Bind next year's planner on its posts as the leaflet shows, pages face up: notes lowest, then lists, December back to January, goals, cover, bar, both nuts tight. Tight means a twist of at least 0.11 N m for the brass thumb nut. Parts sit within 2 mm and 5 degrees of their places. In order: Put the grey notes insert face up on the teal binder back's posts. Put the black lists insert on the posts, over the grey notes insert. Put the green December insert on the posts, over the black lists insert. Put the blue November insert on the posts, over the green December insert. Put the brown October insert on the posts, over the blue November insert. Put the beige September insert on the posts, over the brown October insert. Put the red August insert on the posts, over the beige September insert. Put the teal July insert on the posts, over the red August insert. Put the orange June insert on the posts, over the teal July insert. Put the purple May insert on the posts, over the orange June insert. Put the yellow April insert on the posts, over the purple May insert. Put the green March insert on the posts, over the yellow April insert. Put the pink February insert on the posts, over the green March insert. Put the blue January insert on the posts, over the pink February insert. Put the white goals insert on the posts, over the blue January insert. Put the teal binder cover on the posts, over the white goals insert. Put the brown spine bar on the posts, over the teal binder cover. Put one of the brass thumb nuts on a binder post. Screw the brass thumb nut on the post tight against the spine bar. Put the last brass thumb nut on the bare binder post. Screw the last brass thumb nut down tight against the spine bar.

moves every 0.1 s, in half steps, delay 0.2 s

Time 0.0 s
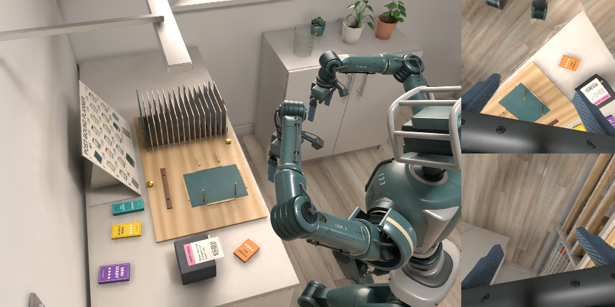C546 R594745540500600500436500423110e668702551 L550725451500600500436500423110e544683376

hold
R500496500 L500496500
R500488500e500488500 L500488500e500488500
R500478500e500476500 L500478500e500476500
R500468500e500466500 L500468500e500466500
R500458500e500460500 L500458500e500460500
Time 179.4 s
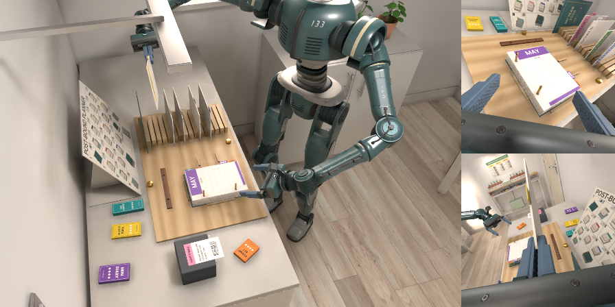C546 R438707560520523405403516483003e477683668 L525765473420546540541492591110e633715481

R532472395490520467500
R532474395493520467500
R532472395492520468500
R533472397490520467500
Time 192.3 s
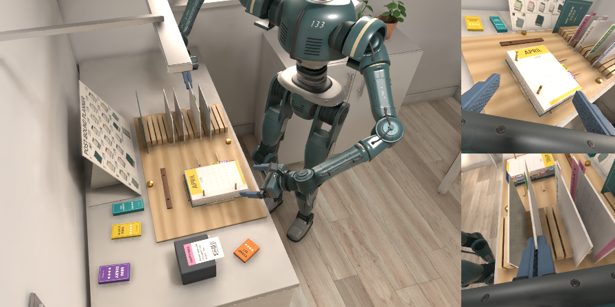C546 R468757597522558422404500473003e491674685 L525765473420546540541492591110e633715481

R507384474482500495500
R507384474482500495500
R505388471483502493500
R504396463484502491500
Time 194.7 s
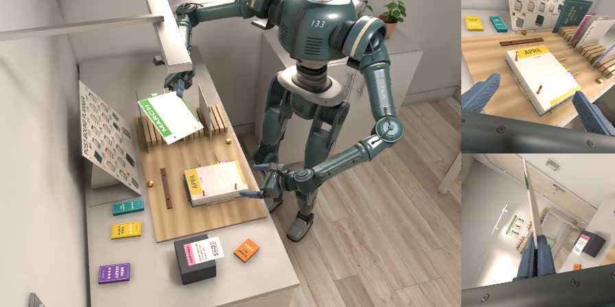C546 R470702502501500400435576499003e468702632 L525765473420546540541492591110e633715481

R544562490494520478500
R548570499494522478500
R555576512495522479500
R560584519495522479500
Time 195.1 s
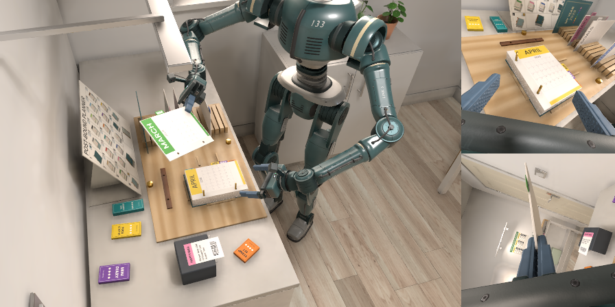C546 R477714498486497401449586505003e475719627 L525765473420546540541492591110e633715481

R562586524495522479500e572586505
R562588524495522479500e577580505
R564590525495522479500e584574504
R564592525496524478500
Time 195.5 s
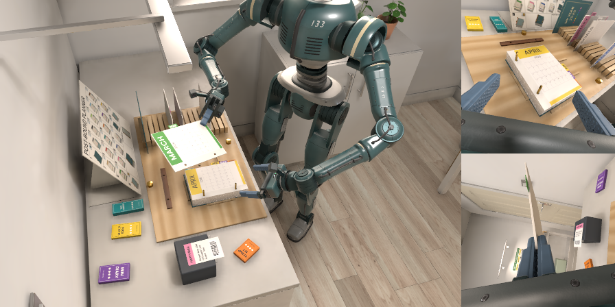C546 R490732502469498405465593509003e490737628 L525765473420546540541492591110e633715481

R564590525498524478500
R564590525497522480500
R563590527497522480500
R559588525496520482500
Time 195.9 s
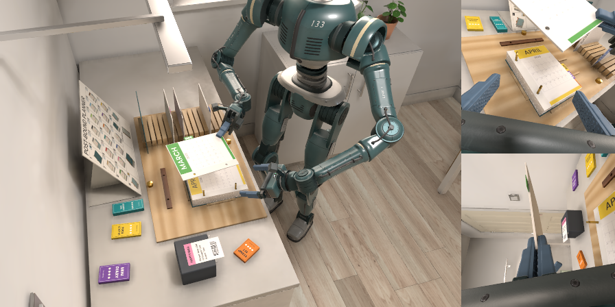C546 R503751508453502412482598512003e510750629 L525765473420546540541492591110e633715481

R544578515497516485500
R529568505499510490500
R514550496498504495500
R504532493
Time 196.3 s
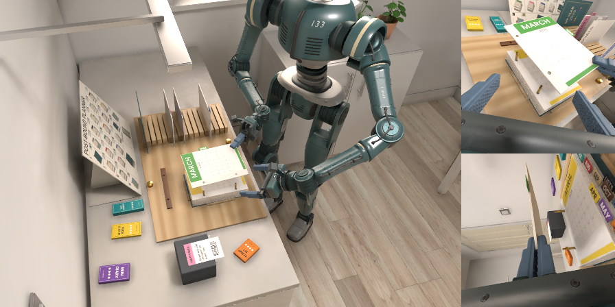C546 R514768512442506419496599511003e524755627 L525765473420546540541492591110e633715481

R498514495500500500500
hold
hold
hold
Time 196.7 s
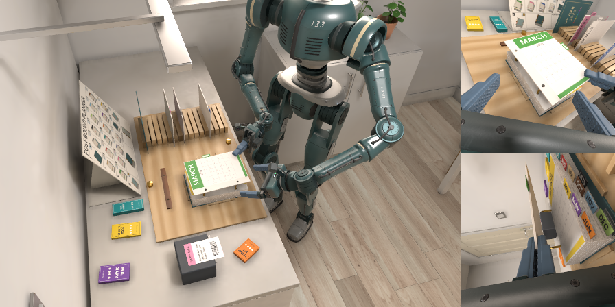C546 R515774511441507419497599511003e525755626 L525765473420546540541492591110e633715481

R499500502499506502500
R498500504499508502500
R499500502499506502500
hold
hold
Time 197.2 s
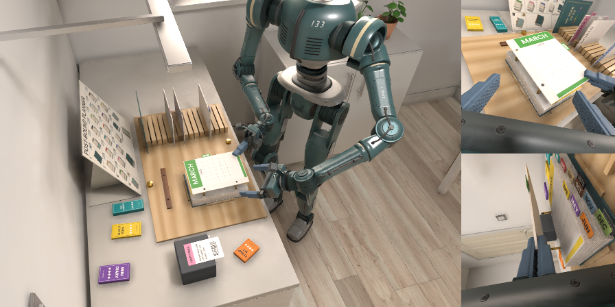C546 R514775511438507422497599511003e527756625 L525765473420546540541492591110e633715481

hold
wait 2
R500504500
R500508500e496498495
R501510498e497498494
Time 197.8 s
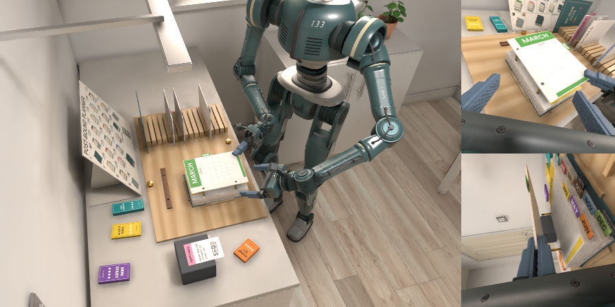C546 R514775511438506422497599511003e527756625 L525765473420546540541492591110e633715481

R500510500e498498495
R502512501
R502512501
R500508500
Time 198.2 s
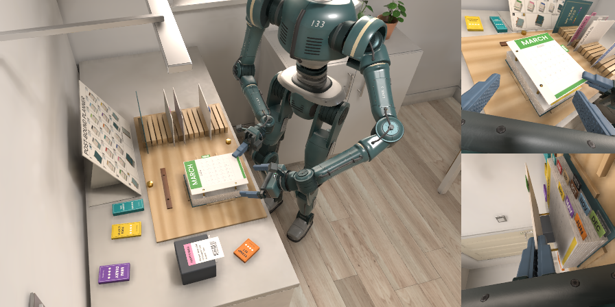C546 R514777511438506422497599511003e526755624 L525765473420546540541492591110e633715481

hold
R500502500500500500500
R500500500
hold
R500500500502500501500
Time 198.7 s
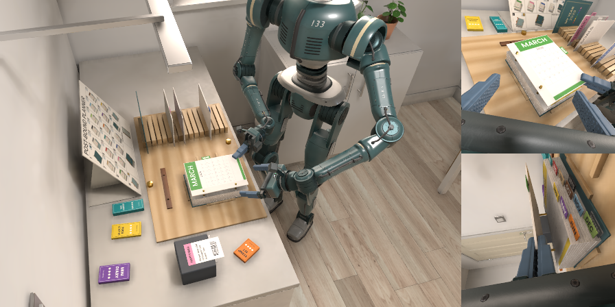C546 R514778511438507422497599511003e527755623 L525765473420546540541492591110e633715481

R500504500504500502500
R501506498506500501500
R501508498506500501500
R501506498507500504500
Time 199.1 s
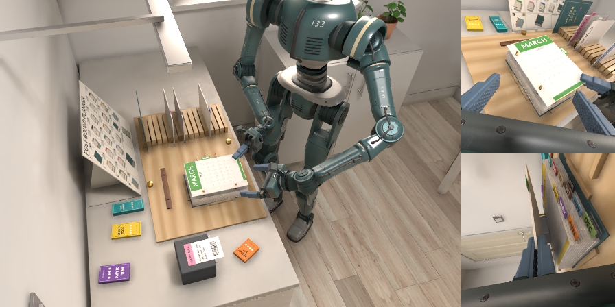C546 R514779511437509422497599514003e527755623 L525765473420546540541492591110e633715481

R501508498507500504500
R499506497506500501524
hold
hold
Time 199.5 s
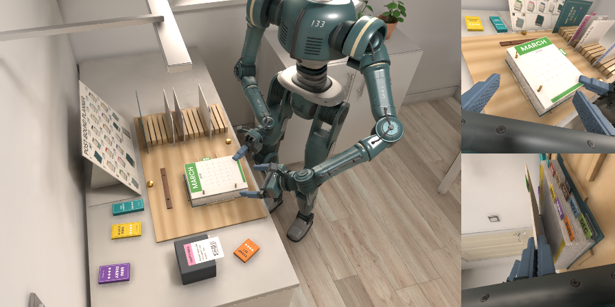C546 R515781511437511423495598519003e528756623 L525765473420546540541492591110e633715481

hold
hold
hold
hold
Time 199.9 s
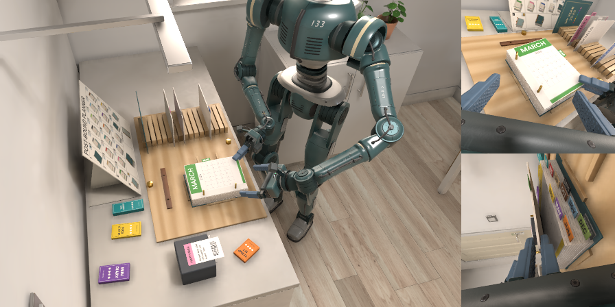C546 R515781511437512423495598519019e528756623 L525765473420546540541492591110e633715481

hold
hold
hold
hold
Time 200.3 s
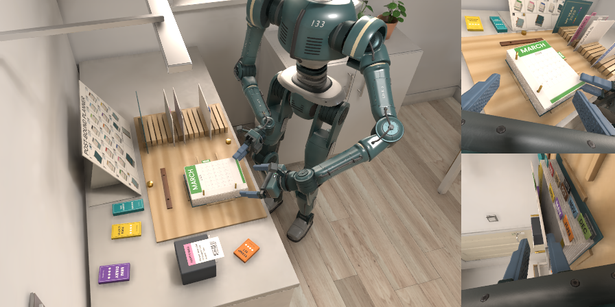C546 R515781510437512423495598519027e528755623 L525765473420546540541492591110e633715481

Re488498496
Re475496491
Re470492488
R507498508e479494498
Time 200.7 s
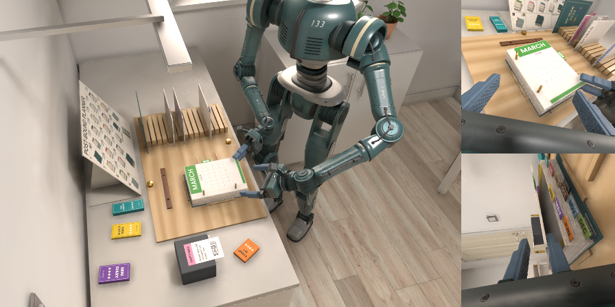C546 R515781511437512423495598519027e525755622 L525765473420546540541492591110e633715481

R521494525e492498514
R534494543
R546492554
R538486543499496502500e495500531
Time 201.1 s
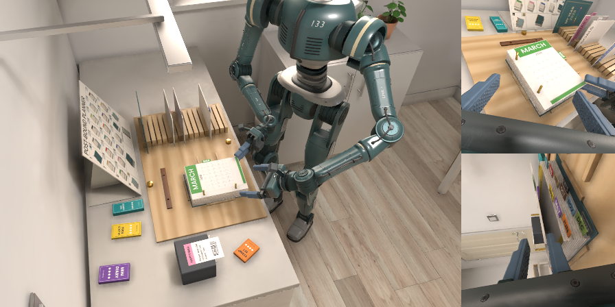C546 R518780515437512423495598519027e523755625 L525765473420546540541492591110e633715481

R517476516499492502500e478494515
R494456485496484503500e461488504
R486430467495474504500e445482505
R482410461494468506483e428474502
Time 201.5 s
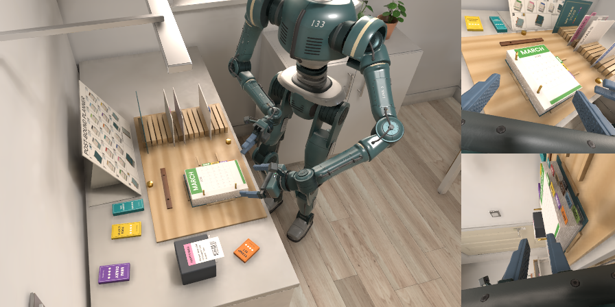C546 R523775520442510419493598518027e520754629 L525765473420546540541492591110e633715481

R482400458493464505500
R483398459493462505500
R483398459494460506500
R483398459494460506500
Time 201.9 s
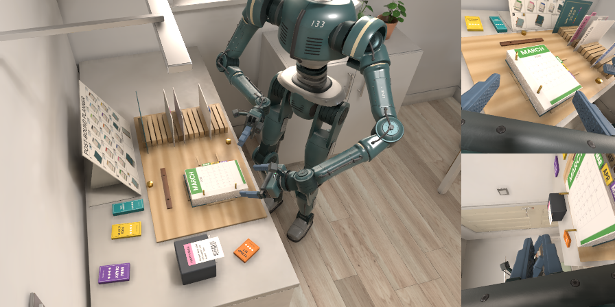C546 R519755511464505407486598511009e504747629 L525765473420546540541492591110e633715481

R483398459493462505500e416434479
R483402464494462506500
R481410472496464507500
R477420483497466510500
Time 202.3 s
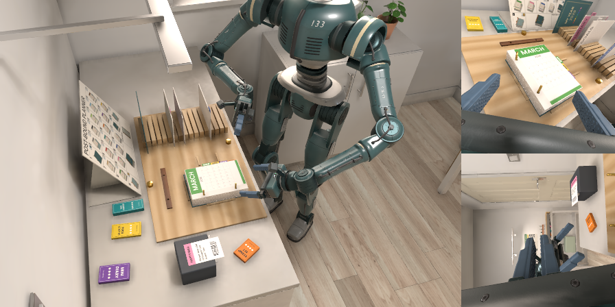C546 R516733503491500400479598501009e487734625 L525765473420546540541492591110e633715481

R474430493498466512500
R470442502500468513500
R467456511502472517500
R464470524503476520500
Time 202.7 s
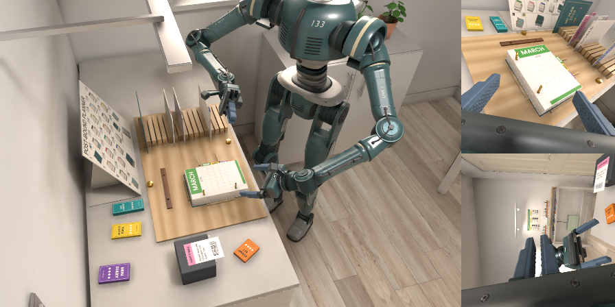C546 R511718501516498401472596494009e475718626 L525765473420546540541492591110e633715481

R460480535502478522500
R456492544504478522500
R451502553506480526500
R450514564507484529500
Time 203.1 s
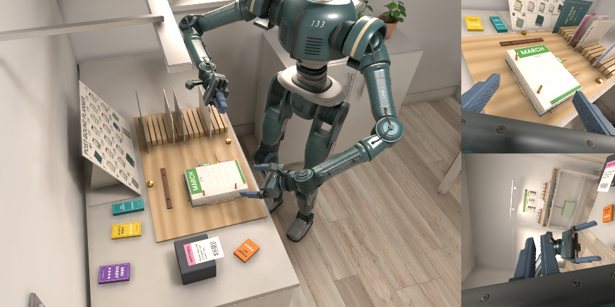C546 R501714509534506406457590490009e470707634 L525765473420546540541492591110e633715481

R447528573506486531500
R442536582505488532500
R439542588507488533500
R441544589509490534500
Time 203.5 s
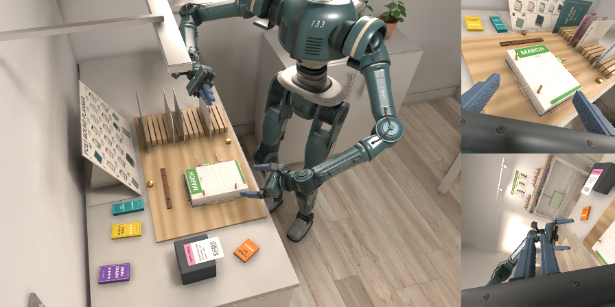C546 R491718523539517410441580489009e471701648 L525765473420546540541492591110e633715481

R441544589508490536500
R439544588506488535500
R438544589507488533500
R438544589509490534500
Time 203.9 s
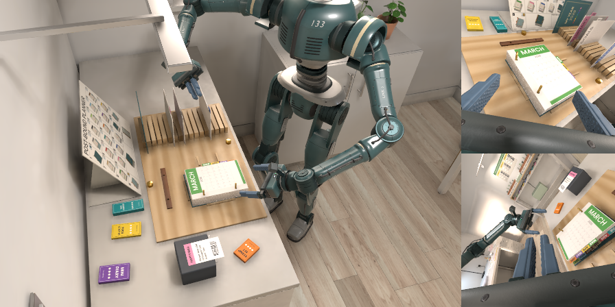C546 R478728542540531414423563487009e474695661 L525765473420546540541492591110e633715481

R438542589509490534500
R438542589509490534500
R435544590509490534500
R435544590509488534500
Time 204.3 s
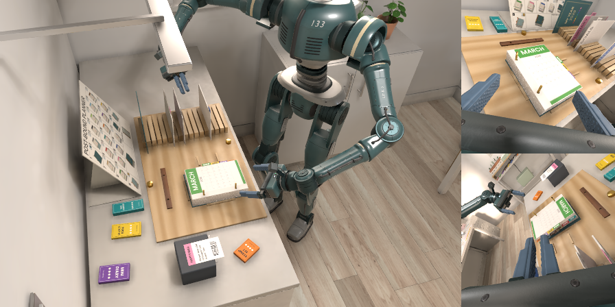C546 R465737561536546419411543484009e478689669 L525765473420546540541492591110e633715481

R435544590507488533500
R436542588507490533500
R436542588508490536500
R440544586507490533500
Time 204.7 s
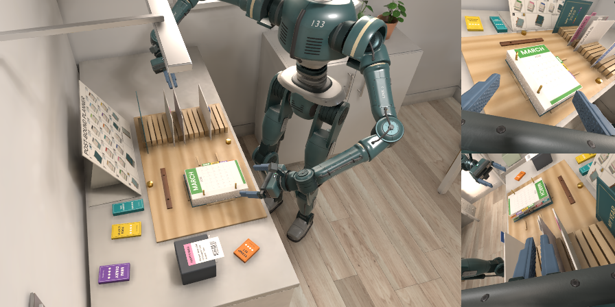C546 R451746580529558424404520479009e481684674 L525765473420546540541492591110e633715481

R446550580504492527500
R459554564497494519500
R476552544491496509500
R490540522491498500500
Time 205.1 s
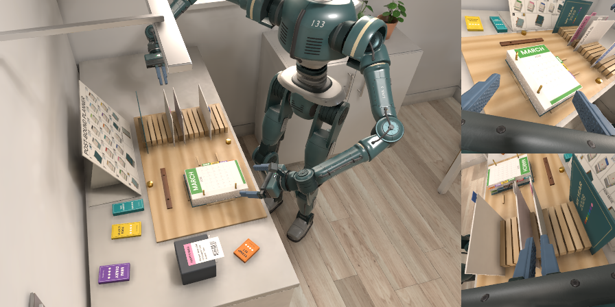C546 R440756596521564426404501474009e481683675 L525765473420546540541492591110e633715481

R498520508
hold
hold
hold
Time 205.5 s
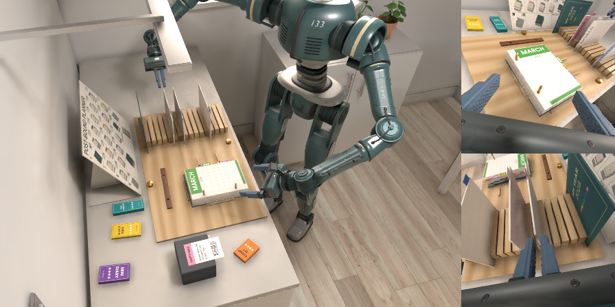C546 R439761599522561424404500473009e481686673 L525765473420546540541492591110e633715481

R504504493501502503500
R508510486499502506500
R511520479
R511524472
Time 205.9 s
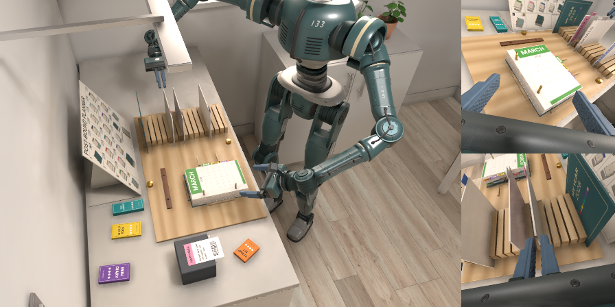C546 R439762598520562424404498474009e481686674 L525765473420546540541492591110e633715481

R509524471
R505516478
R502508488
hold
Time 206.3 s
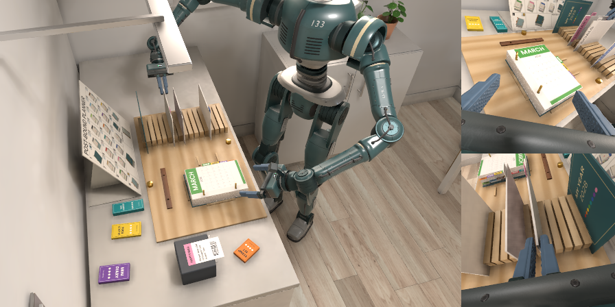C546 R441767592520561424404498473009e480690672 L525765473420546540541492591110e633715481

hold
R500500500500500500491
hold
hold
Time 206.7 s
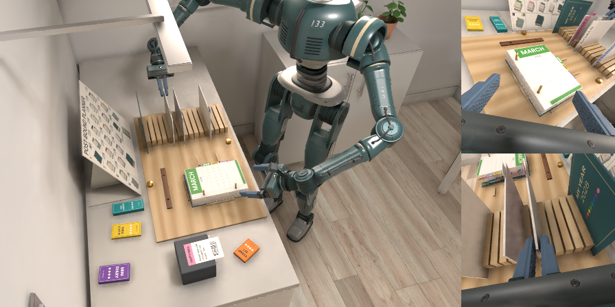C546 R441767592519562424404498474006e480690671 L525765473420546540541492591110e633715481

hold
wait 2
R502486496498500499500
R504466493494500499500
R506434485488500498500
